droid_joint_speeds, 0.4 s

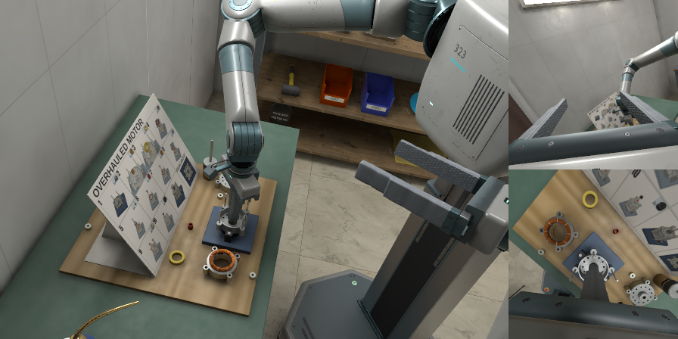R joints 77 34 -112 107 -110 67 73, 513 -159 894, 0 0 -100, 11 -99 0, 0. L joints 29 27 24 143 -85 85 -15, 457 189 1391, 48 -87 -7, -85 -45 -27, 128. Torso joints 875. Base. Camera 840 541 1783, -34 -65 -68, -93 35 13

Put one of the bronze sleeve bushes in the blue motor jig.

[0.18, 0.08, 0.08, 0.24, 0.12, 0.16, 0.06, 1.00, -0.01, 0.01, 0.03, 0.03, 0.02, 0.00, 0.02, 0.00, 0.001, 0.000, 0.000, 0.002]
